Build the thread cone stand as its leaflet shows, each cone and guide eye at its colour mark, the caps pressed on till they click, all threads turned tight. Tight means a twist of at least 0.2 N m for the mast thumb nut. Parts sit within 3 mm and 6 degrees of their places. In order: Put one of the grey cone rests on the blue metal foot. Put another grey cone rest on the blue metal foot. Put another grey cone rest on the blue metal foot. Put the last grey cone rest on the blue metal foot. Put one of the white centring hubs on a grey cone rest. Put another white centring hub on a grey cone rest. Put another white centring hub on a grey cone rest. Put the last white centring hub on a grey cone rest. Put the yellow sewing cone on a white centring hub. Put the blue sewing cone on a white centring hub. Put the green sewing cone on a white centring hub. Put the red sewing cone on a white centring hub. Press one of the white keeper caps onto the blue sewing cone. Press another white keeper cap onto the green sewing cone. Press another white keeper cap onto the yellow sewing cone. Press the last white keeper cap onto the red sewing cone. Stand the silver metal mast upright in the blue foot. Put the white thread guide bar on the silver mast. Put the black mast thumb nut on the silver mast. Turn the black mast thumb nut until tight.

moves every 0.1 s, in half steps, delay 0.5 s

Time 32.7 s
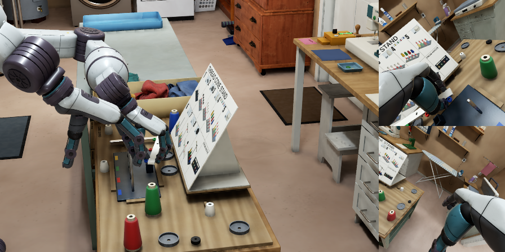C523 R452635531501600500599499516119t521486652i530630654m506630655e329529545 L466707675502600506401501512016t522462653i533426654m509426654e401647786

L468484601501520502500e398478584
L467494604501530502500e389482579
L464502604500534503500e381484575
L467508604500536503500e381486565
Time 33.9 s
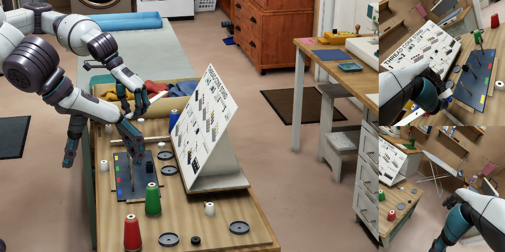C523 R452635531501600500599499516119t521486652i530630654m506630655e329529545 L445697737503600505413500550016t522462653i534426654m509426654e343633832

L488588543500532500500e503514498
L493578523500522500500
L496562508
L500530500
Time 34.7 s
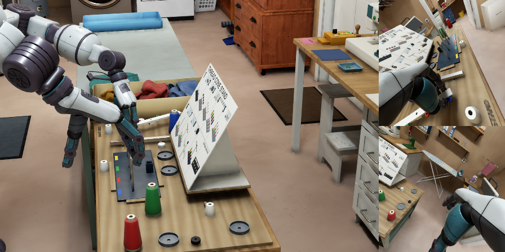C523 R452635531501600500599499516119t521486652i530630654m506630655e329529545 L435725766505600502448500586016t522462653i533426654m509426654e326638837

L500500500500502500500i499499500
Lt500500499i500499500m500499500
Lt500502500i500497500m500497500
Lt500505500i500492500m500492500
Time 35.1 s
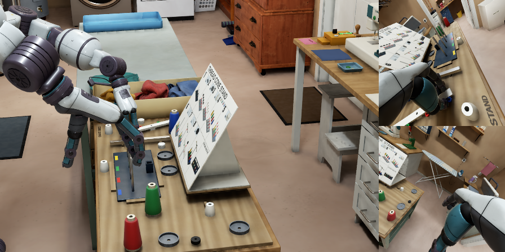C523 R452635531501600500599499516119t521486652i530630654m506630655e329528545 L435729766505600503449500586017t522463654i534426654m509426654e327639836

Lt500508500i500489500m500489500
Lt500506499
Lt500503500
hold
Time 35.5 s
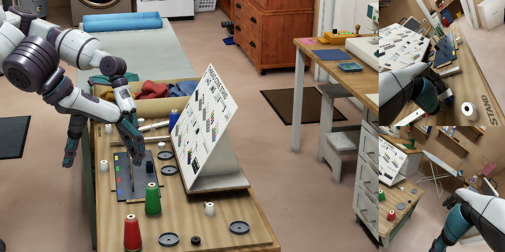C523 R452635531501600500599499516119t521486652i530630654m506630655e329529545 L435729766505600503450500586021t522465654i533424654m509424655e327639836

hold
hold
hold
hold
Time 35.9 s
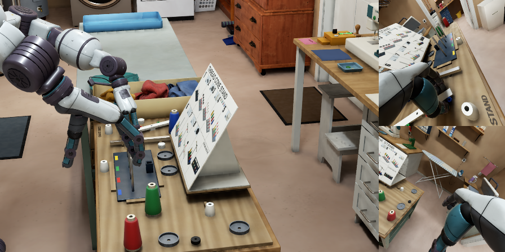C523 R452635531501600500599499516119t521486652i530630654m506630655e329529545 L435729766505600503450500586037t522472653i534414654m509414655e327639836

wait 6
L500478500
L502456496i500499500m500499499
L512452480500502500500t500503499i500496500m500496499
L522464457501508502500t500507500i500492500m500492500
L540476434500512503500t500510499i500490500m500490500e570500483
L552484417500514503500t500510500i500490500m500490500
L557490407500514503500
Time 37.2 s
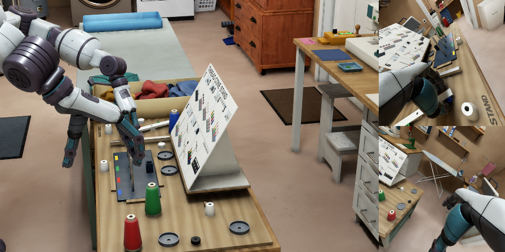C523 R452635531501600500599499516119t521486652i530630654m506630655e329529545 L435727766505600503450500586039t522472654i534413654m509413655e327639836

L556494406500514503500
L554496407498514501500e596514458
L554496407498514501500e596510453
L554498407500514500500e593512447
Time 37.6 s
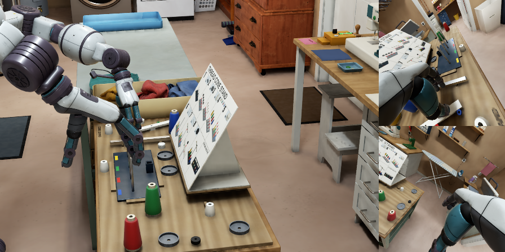C523 R452635531501600500599499516119t521486652i530630654m506630655e329528545 L440719758504600503454500589052t522478653i534406654m509406654e334638835

L554502407500516500500e591516441
L554504407498516501500e589514438
L554504407498514501500e587514432
L554506407500514500500e583514428
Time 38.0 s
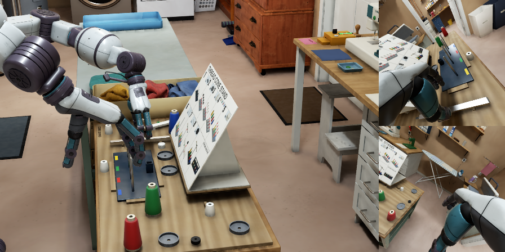C523 R452635531501600499599499516119t521486652i530630654m506630655e329528545 L452718738502600502463499593065t522484653i534399654m509399654e355641827

L553508408500514500500e578516424
L549514413498514501500e571518425
L543516426498512501500e560518430
L529518452500508500500
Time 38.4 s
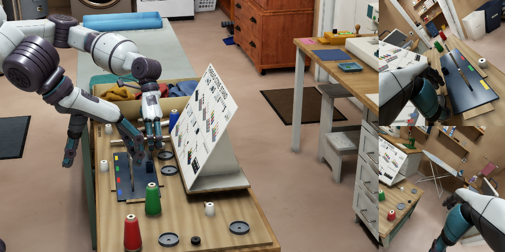C523 R452635531501600499599499516119t521486652i530630654m506630655e329528545 L463718719501600501474499597065t522485653i534399654m509399654e374644815

L512518480
L503510498
hold
L497498500499500498500
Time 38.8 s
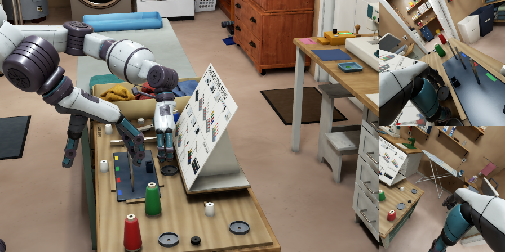C523 R452635531501600499599499516119t521486652i530630654m506630655e329528545 L474720699500600501485499599065t522485653i534399654m509399654e391647799

hold
hold
hold
L501502502
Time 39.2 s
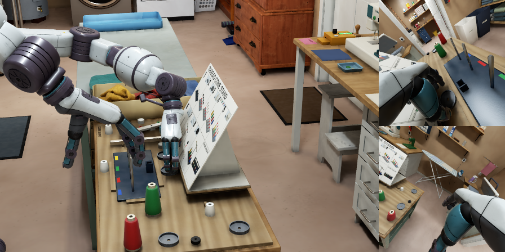C523 R452635531501600500599499516119t521486652i530630654m506630655e329528545 L478723693499600501488499599065t522485653i534399654m509399654e396650792

L501512502497500500500
L500524503
L500532503497502500500
L501532502
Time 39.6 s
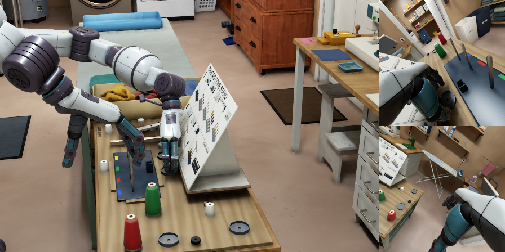C523 R452635531501600500599499516119t521486652i530630654m506630655e329528545 L478723693500600500488500599065t522485653i534399654m509399654e396650792

L502528499
L500520500
hold
Lt499500500
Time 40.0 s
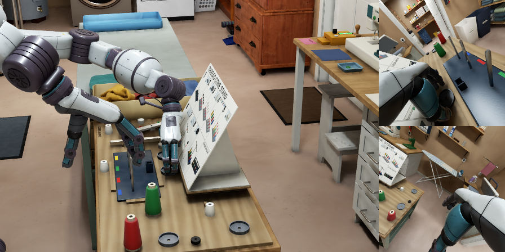C523 R452635531501600500599499516119t521486652i530630654m506630655e329528545 L478726693500600499488501599065t522485653i534399654m509399654e395652792

L501512502
Lt500496500i500502500m500501500
L501510502t500494500i500505500m500505500
hold
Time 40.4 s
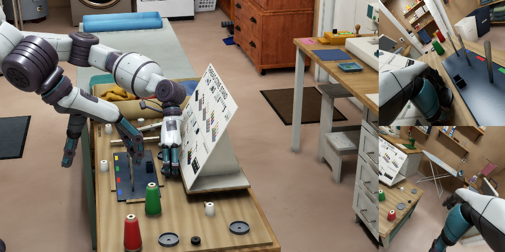C523 R452635531501600500599499516119t521486652i530630654m506630655e329528545 L478729693500600499489501599066t522485653i534399654m509399654e396654791

L500510500i500505500m500505500
Li500505500m500504500
L499510498497500500500i500505500m500504500
Li500505500m500504500
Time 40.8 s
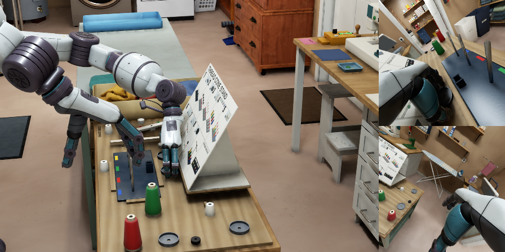C523 R452635531501600500599499516119t521486652i530630654m506630655e329528545 L478729693500600500489500599065t522485653i534400654m509399654e396654791

Lt500494500i500505500m500504500
Li500505500m500504500
Li500505500m500504500
Li500501500m500504500
